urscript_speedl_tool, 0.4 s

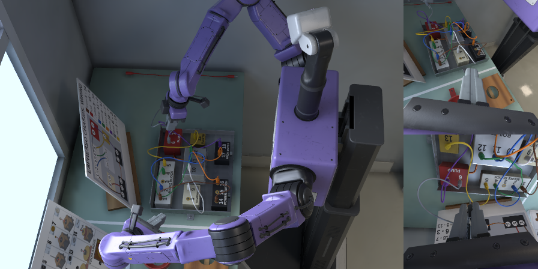R -151 1420 1005, -26 97 -4, 22 2 -97, 9. L -165 1387 648, 46 57 68, 83 0 -56, 0. Base. Camera 1624, -3 83 56, 100 3 0

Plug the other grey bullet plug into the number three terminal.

speedl(in_tool([-0.010, 0.189, 0.140, 0.04, -0.48, 0.11]), a=5) # right
rq_move(254) # right
speedl(in_tool([0.000, 0.000, 0.000, 0.00, 0.00, 0.00]), a=5) # left
rq_move(254) # left
set_base([0.000, 0.000, 0.000])
